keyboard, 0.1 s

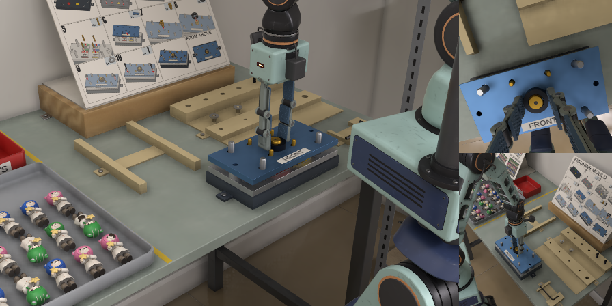R 97 549 1086, 0 100 0, 74 0 68, 41. Base. Camera 1436, 1 48 88, 100 -2 0

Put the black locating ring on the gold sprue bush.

> f1 z15
